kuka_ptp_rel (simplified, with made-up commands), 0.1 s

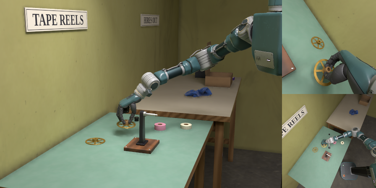R joints 28 62 -46 87 38 -41 35, 571 -395 70, 5 -9 -99, 100 -6 6, 12, tips 15 32 124, 24 58 125, 7 60 125, -10 40 61, -21 40 55. Torso joints 859. Base. Camera 762 1197 541, -16 -97 -21, -99 16 0

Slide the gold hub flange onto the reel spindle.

PTP_REL {A1 -3.54, A2 2.61, A3 0.88, A4 5.49, A5 -6.37, A6 -0.53, A7 3.91}
GRIP(0.0)
SET_thumb({thumb_x 0.0, thumb_y 0.9, thumb_z 0.1})
SET_ring({ring_x 0.1, ring_y 0.5, ring_z -1.2})
